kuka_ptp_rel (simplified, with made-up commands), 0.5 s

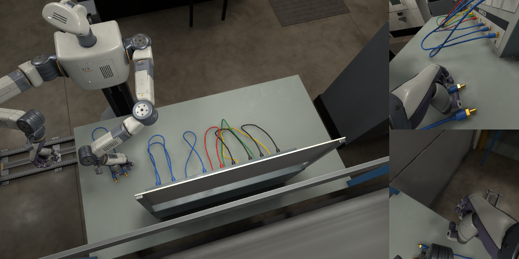R joints 110 60 -89 119 -98 99 -29, 516 -252 215, 39 43 -81, 15 -90 -41, 14, tips 17 26 106, 17 68 108, 6 43 74, -10 40 66, -22 39 60. L joints 84 -7 -103 68 -114 115 8, 569 -4 -4, 44 12 -89, 27 -96 1, 14, tips 17 -26 106, 17 -67 107, 6 -44 75, -10 -40 66, -22 -39 59. Torso joints 655. Base. Camera 983 193 1350, -37 13 -92, 28 96 2

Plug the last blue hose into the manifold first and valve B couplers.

R: PTP_REL {A1 0.05, A2 0.08, A3 0.06, A4 0.08, A5 0.05, A6 0.05, A7 0.00}
R: GRIP(15.0)
L: PTP_REL {A1 0.04, A2 0.01, A3 0.04, A4 0.11, A5 0.03, A6 0.09, A7 0.08}
L: GRIP(7.1)
L: SET_thumb({thumb_x 0.8, thumb_y -5.4, thumb_z -0.4})
L: SET_index({index_x 0.8, index_y 5.3, index_z -0.3})
